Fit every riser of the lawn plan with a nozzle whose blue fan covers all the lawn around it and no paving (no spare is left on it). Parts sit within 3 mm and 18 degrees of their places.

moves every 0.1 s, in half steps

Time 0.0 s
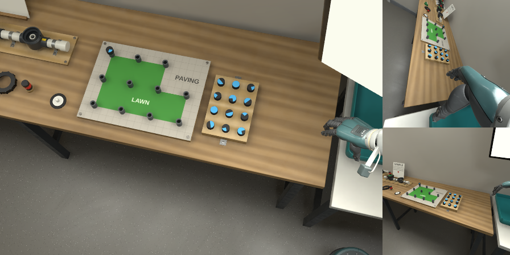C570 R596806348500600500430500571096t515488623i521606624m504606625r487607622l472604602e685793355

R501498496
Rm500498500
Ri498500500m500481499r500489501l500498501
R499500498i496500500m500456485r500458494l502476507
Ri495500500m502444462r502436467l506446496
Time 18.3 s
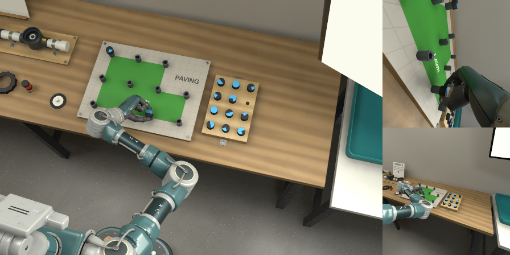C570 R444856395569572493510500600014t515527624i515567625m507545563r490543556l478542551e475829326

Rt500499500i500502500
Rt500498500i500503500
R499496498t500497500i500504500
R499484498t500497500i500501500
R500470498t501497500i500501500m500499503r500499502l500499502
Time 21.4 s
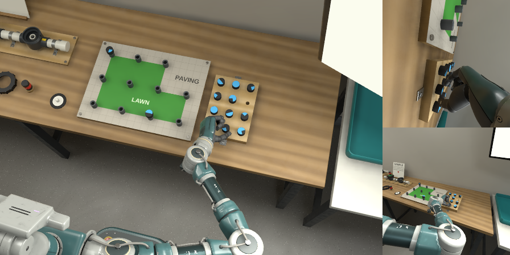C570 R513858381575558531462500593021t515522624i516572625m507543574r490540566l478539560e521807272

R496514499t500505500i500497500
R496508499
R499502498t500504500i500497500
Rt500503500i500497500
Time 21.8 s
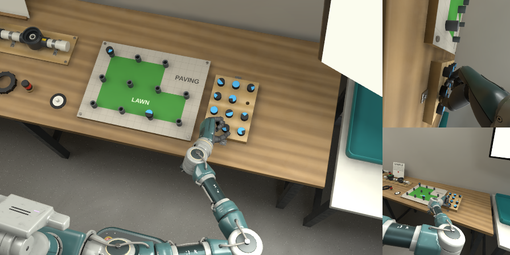C570 R513860381575558531462500593015t515526624i516569625m507543574r490540566l478539560e521808272

hold
R498496500i499497500
R498488500t500503500i500498500
R498476500t500508498i500493498m500500498r500500498l501501498
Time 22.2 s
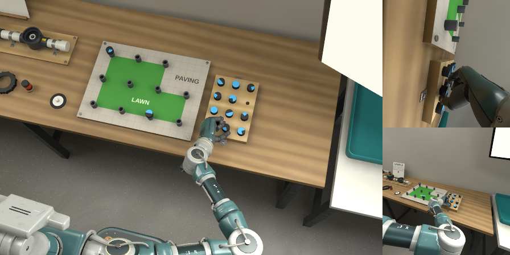C570 R513859381575558531462500593013t515528625i515568625m507543574r490540566l478539560e521808272

R498462500t501513496i502488497m500500497r500500497
R496454501t501513496m500500497l501501497
R485450511500504500500t501514496i502487497m500500497r500500497
R473448524500508500500m500500497r500500497l501500498
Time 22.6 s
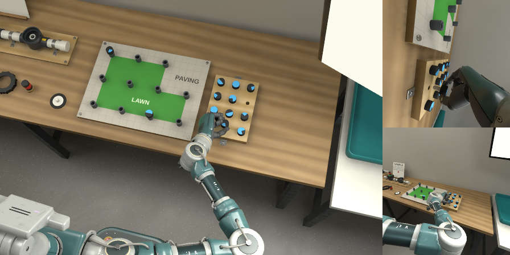C570 R512850382576558530464500593010t515530624i516567625m507543570r490540562l479540557e522806273

R452454543500514500500t501513497m500500497l500500498
R437462558500520498500m500500497r500500497l500500498e471528596
R424474571500524498500
R418484578500526500500m500500497r500501497l500501498
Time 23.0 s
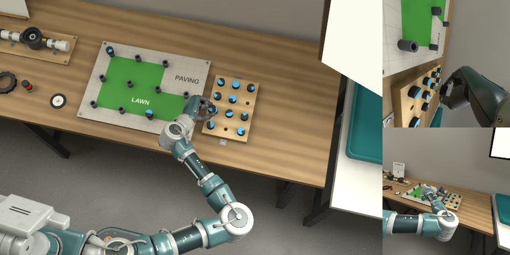C570 R499843394579558518477500597010t515530624i516567625m507543567r490540559l479540554e515811292

R413498581500528500500
R415504579500528498500
R422512569500524498500t501512496m500501498r500501498l500501498
R434516557500520498500e417510582
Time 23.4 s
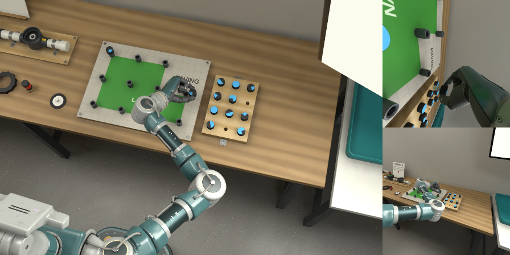C570 R483845410581558503496500600011t515530624i515567625m507544564r490541557l478541552e497818317

R452518541500514500500
R470514527500510500500m500501499r499501499
R486510513
R493502502
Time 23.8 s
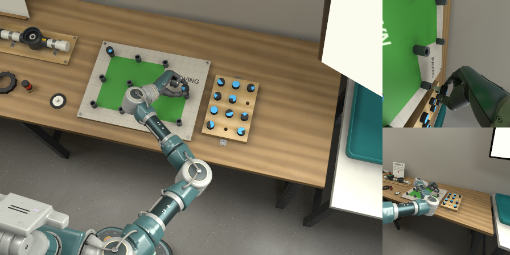C570 R477848415581558497503501600011t515530624i515567625m507545563r490542556l478542551e486819325

hold
hold
R500506498
R500512498502500500500
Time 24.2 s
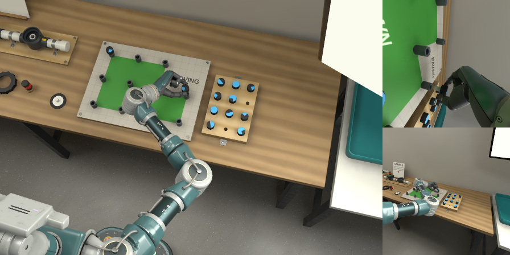C570 R478849415581558498502500600011t515530624i515567625m507545563r489542556l478542551e486819325

R500518498
R498522500
R496524499
R496524499
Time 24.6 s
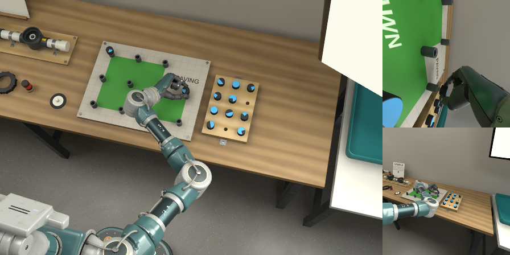C570 R478853415581558498502500600011t515529624i516567625m507545563r489542556l478542551e486821324

R499520498
R499514498
hold
R498500500
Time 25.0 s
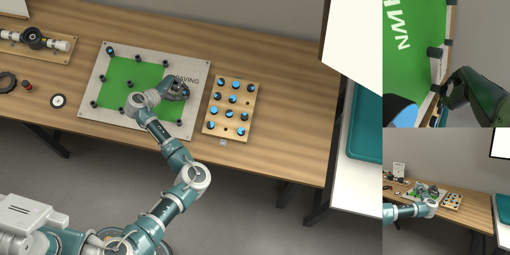C570 R478856415581558498502500600012t515529624i516567625m507545563r489542556l478542551e485822324

hold
hold
R498498500t501507499i501494499
R498496500t500501500i500501500
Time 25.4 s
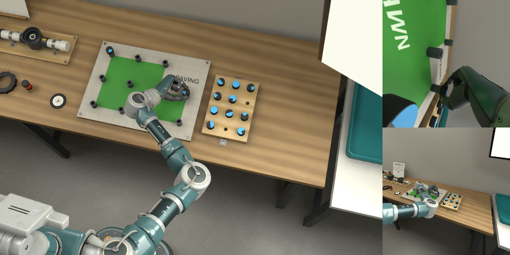C570 R478856415581558498502500600012t515529624i516566625m507545563r489542556l478542551e485822324

Rt500499500
Rt500499500i500502500
Rt500498500i500502500
R499496498t500498500i500503500
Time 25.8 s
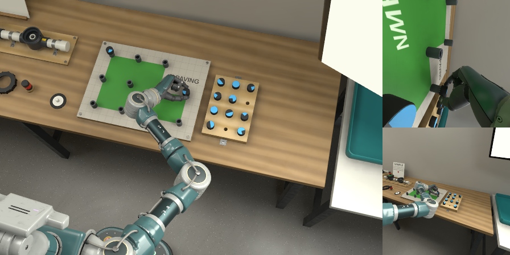C570 R478856415581558498502500600016t515526624i516569625m507545563r489542556l478542551e485822324

R499484498t500496500
R500470498t500496500m500499502r500499502l500499501
R512462493i500501500m500499505r501497503l500500503
R526464486500502500500t500498500m500498507r500499506l501498505
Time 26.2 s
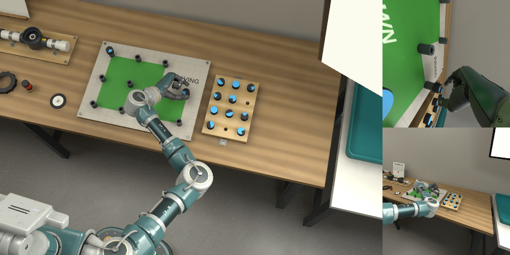C570 R479850414581558498502500600020t515523624i516571625m507544566r490540558l478541553e487821324

R550472476500504500500m500499507r500499504l501499503e538482479
R568478468500506500500m499500506r500500503l501498504e547482469
R584488462500506500500r500500502e553486456
R591496459500506500500m500500503r500500502l501499503e552490449
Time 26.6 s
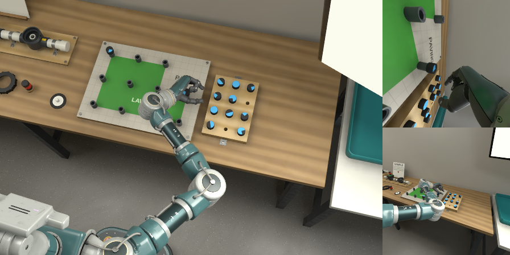C570 R495846407581559495506500600021t515522624i516572625m506543573r490540563l479539558e496817317

R595498459500508500500i499500500r500500502l500500502
R596500457500508500500m500500501r500500502
R594506456500508500500r500500502
R593512458500508500500r500500502
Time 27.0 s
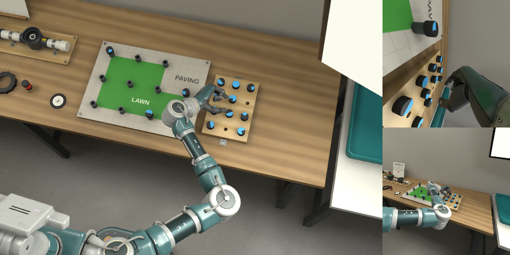C570 R515847398580559491512500599021t515522624i515572625m506543574r490540565l478539559e507816305

R584520464500506500500
R570528469500504500500e525492461
R550528476500504500500
R531524483
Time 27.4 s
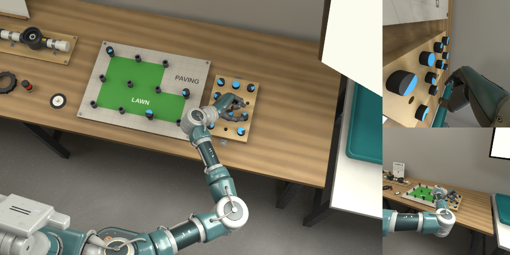C570 R529853393580559488515500599021t515522624i515572625m506543574r490540566l478539559e512814297

R513514491
R503504497
hold
hold
R499510498
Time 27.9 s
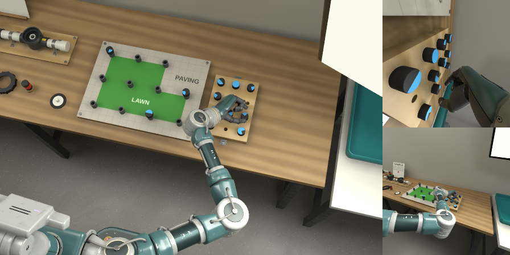C570 R530854392580559488515500599021t515522624i515572625m506543574r490540566l478539559e512815296

R499520498
R498526500
R496520499500500498500t500502500i500497500
R496514499t500505500i500495500
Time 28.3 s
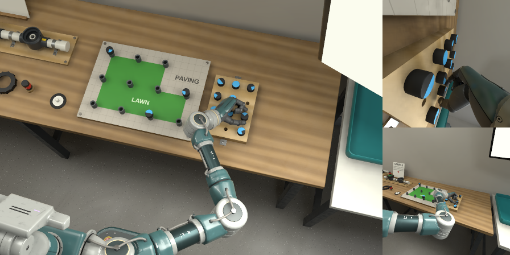C570 R530859392580558488515500599019t515523624i515571625m506543574r490540566l478539559e511817296

R498508500i500495500
Rt500504500i500495500
Rt500501500i500498500
Rt501505499i501494499m500500499r500500499l501500499
R497496497t501511497i501489497m500500497r500500497l501500497
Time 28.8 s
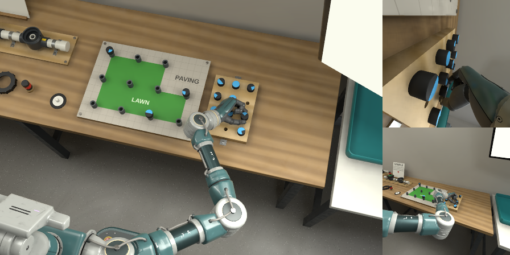C570 R530860392580558488515500599013t515526624i515567626m506543574r490540566l479539559e511817296

R497486497t502513497i502486496
R499476498m500500497r500500497
R498462500t501514497i502486496m500500497r500500497l501500498
R496454499m500500497l501500498
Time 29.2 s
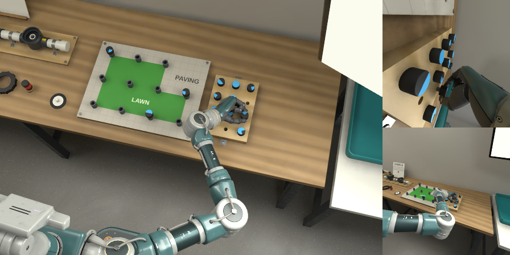C570 R530856392580558488515500599011t515528624i515565625m506543570r490540562l479539556e512816296

R482448497500496500500m500500497r500500497l500500498
R464450495500490500500t501513496i502487496m500500497r500500497l500500498
R440454493500484500500t501512497i502488497m500500497l500500498
R420462490500478500500t501511497i502489497m500500497r500501497l500501498e508486492
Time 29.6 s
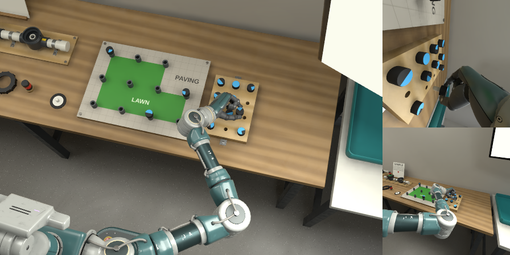C570 R523846391581558493509499600011t515528624i515565625m506543566r490540559l479539553e513813294

R400474489500472500500i501490497m500500497
R392484487500468500500t501510497m500501498l500501499
R388494486498468500500r500501499l500501499
R390500486498468500500t501511497i502489497m500501499
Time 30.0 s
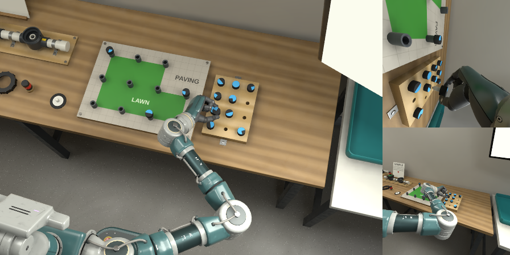C570 R502842390581558511487500599012t515528624i515565625m506544563r490541557l478541552e514813294

R389504488500468500500t501513497i502487497m500501499r499502499l500501499
R392508487500468500500t501514497e491510510
R402514487500472500500i502487496e491510512
R416518489500476500500t501513497
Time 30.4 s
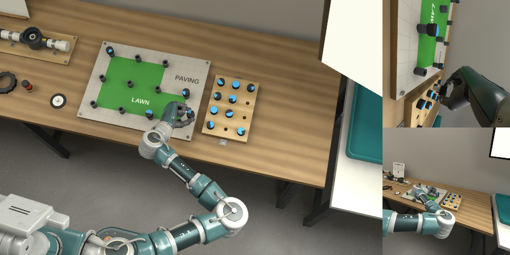C570 R480844388577558528466500594012t515528624i515565625m506545562r490542556l478542551e512815296

R438520492500482500500t501511497i502489497r500501500
R460516496500488500500t501510498i501491498
R480508497
hold
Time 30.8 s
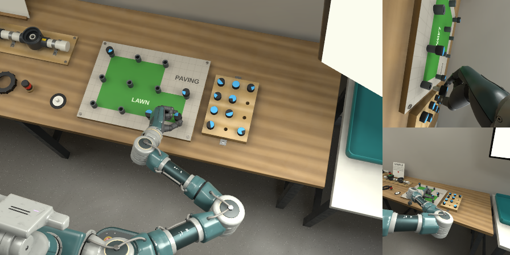C570 R471848387574558535457500590012t515528624i515566625m506545562r490543556l478542551e510818297

Rt501509498
Rt501507498i501492498
R498500500t501505498i501494498m500500501
R498504500m500500502r500500501l501500501
R498512500t500507498i501493498r500499501
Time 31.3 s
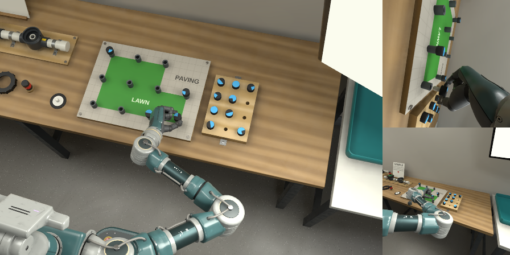C570 R471848387573558535457500590013t515527624i515565625m506545564r490543557l478542551e510818297

R498518500t500511498i501490498
R498524500t501514497i502487497
R498524500m500500499r500501499
R498524500t501514496i502485496l500500499
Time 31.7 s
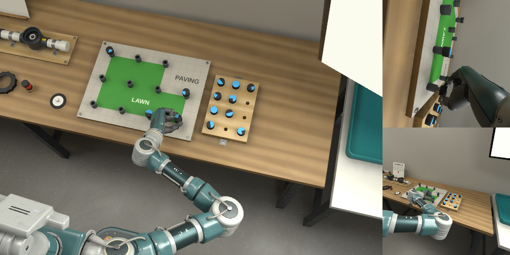C570 R471853388574558535457500590012t515528624i516565625m506545564r490543557l479542552e509820297

R497520497t501513497i501487496
R499514498t501512497
Rt501511497i502489497
Rt501510498i501490498r500500499
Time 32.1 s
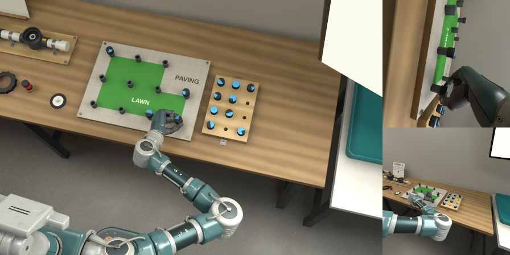C570 R471856388573558535457500590012t514528624i515565625m506545563r490543556l478542551e509822296

Ri501491498
Rt501509498
Rt501507498i501493498
Rt500502499i500498499
R498498500t500499500i500501500
Rt500499500i500501500
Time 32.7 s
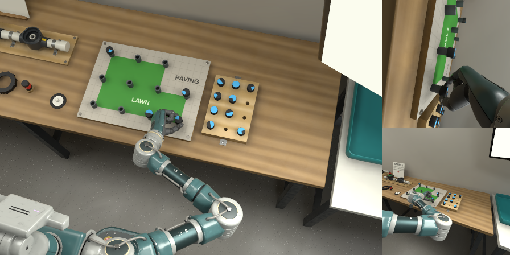C570 R471856388573558535457500590014t514527624i515566625m506545563r490543556l478542551e509821296

Rt500498500i500502500
Rt500498500i500502500
R496496499t500495500i500506500m500500502r500499502l500499501
R497484497t500496500i500505500m500499505r500499504
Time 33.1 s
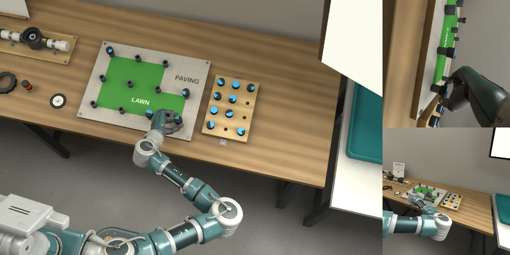C570 R471856388574558535457500590018t514524624i515569626m506545563r490543556l478541551e509821296

R500470498i500503500m500500506l500498505
R513462497500502500500t501499500m500500506r500499506l500499504
R528464495500506500500m500500506l501498504
R550470490500510500500m500499504r500500503l501500504e524470477
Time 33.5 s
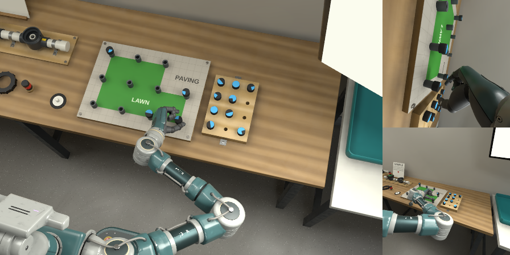C570 R474849387574558534459500591022t515521624i515573625m506544571r490541562l478539556e511818295

R572478485500516500500m500499503r500500502l501500504
R589488484500520500500r500500502
R595496483500520500500
R600500482500520498500r500499501
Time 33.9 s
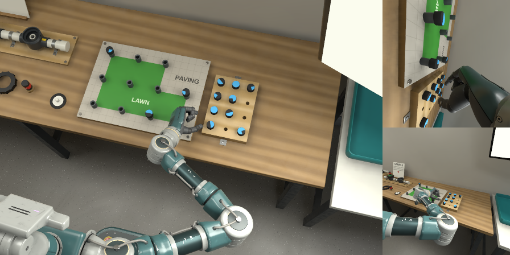C570 R492846384577558524470500595022t515521624i515573626m507543574r490541565l479539559e516813288

R600500482500522498500r500499501
R600506482500522500500e518476463
R599510484500520500500e515478467
R588520486500518498500e509488473
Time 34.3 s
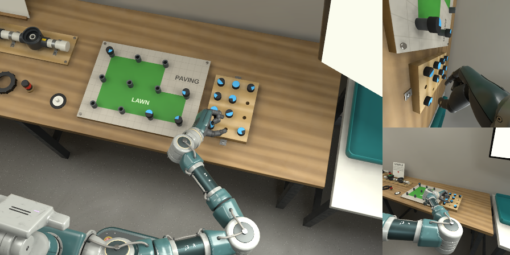C570 R513848380580558512485500599022t515521624i515573626m507543574r490540566l479539559e520808280

R574528486500516498500e505494481
R552528489500512498500e501502488
R535524492500508500500e500504492
R516516496
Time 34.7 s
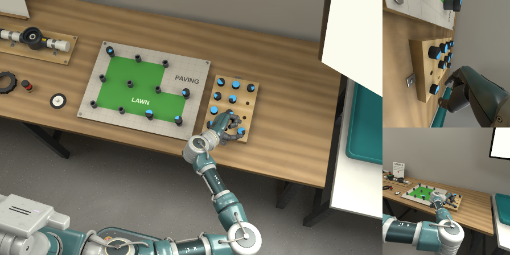C570 R526853378581558505494500600022t515521624i515573626m507543574r490540566l479539559e520808277

hold
hold
hold
hold
R496508499
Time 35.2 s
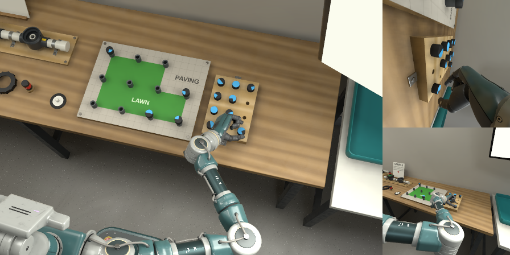C570 R527854378581558504495500600022t515521624i515573626m507543574r490540566l479539559e520808277

R496520499
R496526499
R498522500t500502500i500497500
R498514500t500505500i500494500
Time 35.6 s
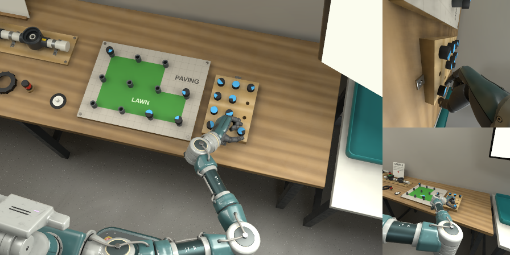C570 R526859378581558504494500600021t515521624i515572626m507543574r490540566l479539559e519810277

R499508498
Rt500504500i500495500
Rt500504500i500497500
Rt500502500i500496499
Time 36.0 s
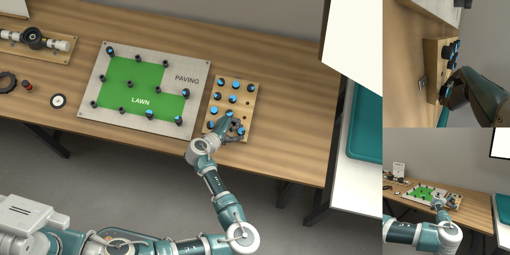C570 R527860378581558504494500600014t515526624i515567626m507543574r490540566l479539559e519811277

R498496500t500507499i501491498m500500499r500500498l500500499
R498488500t501512497i502486496m500500497r500500497l500500497
R498476500t501513496i502486496
R499462498t501515496i502486496m500500497r500500497
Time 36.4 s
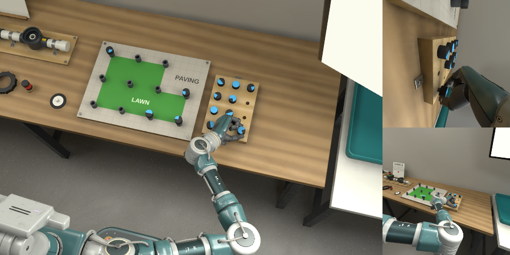C570 R527857378581558504494500600012t515527624i515564625m507543571r490540563l479539557e520810277

R496454499t501513496i502487496m500500497r500500497l501501498
R484448506500496500500t501513497m500500497l501501498
R470448513500488500500m500500497r500500497l501501498
R451454522500480498500m500500497l500500498
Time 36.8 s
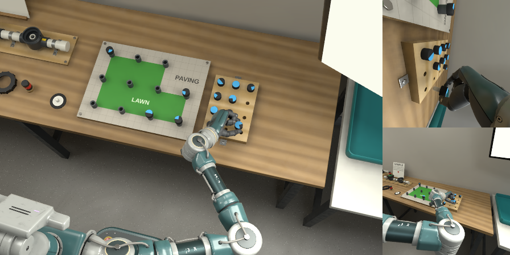C570 R524848379581558507491500600012t515527624i515564625m507543568r490540560l479540555e520807277

R434462531500472498500m500500497r500501497l500500498
R420474539500466500500t501513497i502488497m500500497l500500498e496498522
R414484544502464500500t501512497l500501498e495498526
R412494543502462500500m500501498r499501499
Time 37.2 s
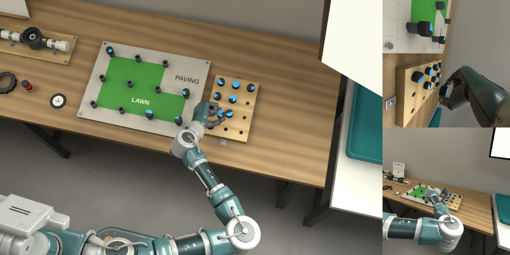C570 R506843389577557528466500594012t515527624i515565625m507543564r491541557l479541552e520807282

R410498543500460500500t501511497i502489497r499501499
R410498543500460500500t501510498i501490498m500501499l500501499
R412498545500462500500t501509498i501491498r500501499
R412500545500462502500
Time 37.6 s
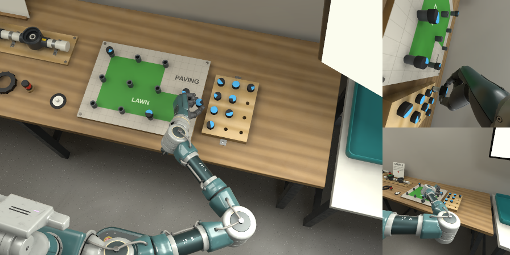C570 R488843399566557548441500581013t515527624i515565626m507544563r490542556l478542551e517809289

R412498545500462500500t501507499i501492498
R414498544500460500500t501505499i501494498m500500501r500500501l500499501
R414500544500460500500t500504499i500495499m500500502r500500502l501499502e485490544
R414502546502462500500t500503499i500497499m500500504r500499503l501499503
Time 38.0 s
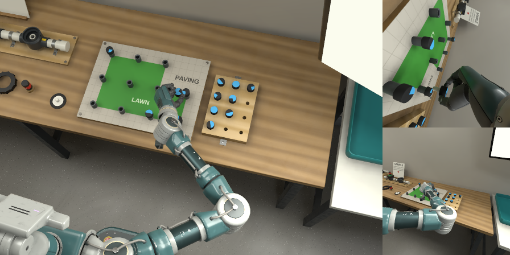C570 R470843410550558564421501561013t516526624i515565626m507544564r490542558l478541552e513809298

R414506546502462500500t500506499i501495499r500499503
R424512540500466502500t500507499i501493499
R436516533500470500500t500510498i501491498m499500500r500501500
R452518525500478500500m500500498r500501498l500500498
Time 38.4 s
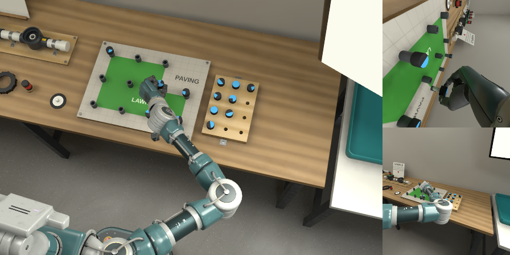C570 R454846418534557574409500542013t515527624i515565626m506544566r490542560l479541554e508808307

R469516517500486500500t500507499i501492498
R484508506t501505499i501494499m500500499l500500499
R492502500500496500500t501504499i501496499m500500501r500500501l500500501
Rt500503499m500500502r500499502l500500502
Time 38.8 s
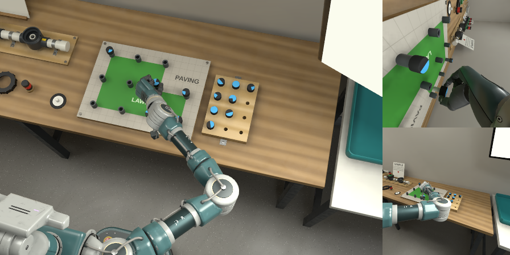C570 R451847420530558576407500537013t515526625i515565626m507544566r490542559l478541553e506807310

Ri500497499m500499503r500499503l501499503
R499502498t500502499i500498499m500499504r500499503
R499506498t500505499i500496499
R496512499t501507498i501493498m500500501
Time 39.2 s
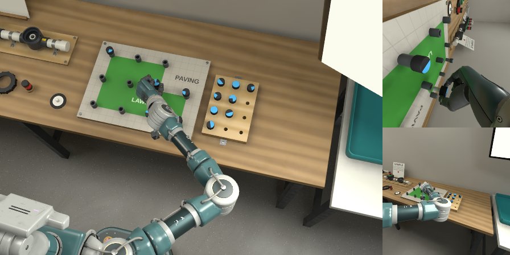C570 R451848420530558576407500537013t515526624i515565626m507543569r490541562l479540556e507808310

R496518499t501511497i502489497m500501498r499501498l500501499
R496522499t501515497i502485496m500500497l500500498
R499524498t501514497m500500497r500500497
R499524498m500500497r500501497l500501498
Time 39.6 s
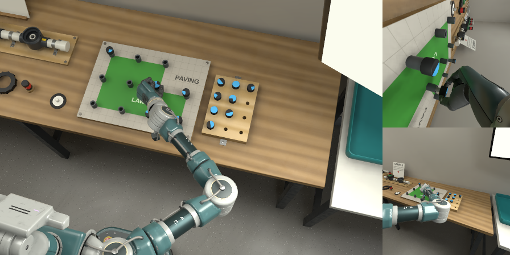C570 R451853420530558576407500537012t515527624i515564625m507543566r490541559l479540554e506810310

R499520498i502487496m500500497l500501498
R498512500t501510497i502490497m500501498r500501498l500501498
Rt500508498i501492498m500501498r500501498l500501498
Rt500506498i501493498
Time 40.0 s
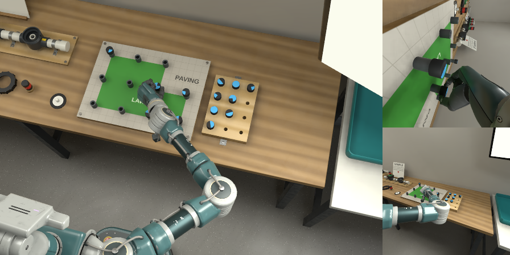C570 R451856420530558576407500537013t515527624i515565625m507545563r490543557l478542551e505812310

R499500498t501508498i501492498m499500500l501500500
Rt501509498i501491498
Rt501512497i502489497
Rt501513497i502487496m500501500
